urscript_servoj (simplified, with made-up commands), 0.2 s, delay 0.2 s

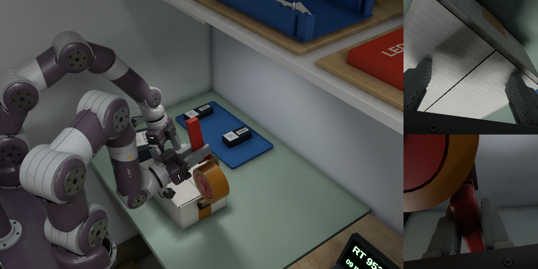R joints -21 -4 72 112 28 -98 -9, 452 -148 289, 98 -11 16, 14 98 -16, 28. L joints -13 27 29 89 23 29 -74, 477 50 119, 9 -21 -97, 93 37 0, 94. Torso joints 774. Base. Camera -114 -816 1027, 51 60 -62, 74 -67 -4
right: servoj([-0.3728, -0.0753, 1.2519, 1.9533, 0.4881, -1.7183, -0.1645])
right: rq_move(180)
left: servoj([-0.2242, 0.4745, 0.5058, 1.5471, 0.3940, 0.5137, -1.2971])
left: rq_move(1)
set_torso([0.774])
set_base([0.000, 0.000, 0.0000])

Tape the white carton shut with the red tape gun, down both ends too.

right: servoj([-0.5142, -0.0455, 1.1371, 1.9702, 0.5931, -1.6615, -0.3665])
right: rq_move(211)
left: servoj([-0.2244, 0.4796, 0.5521, 1.5216, 0.4125, 0.4942, -1.3181])
left: rq_move(0)
set_torso([0.780])
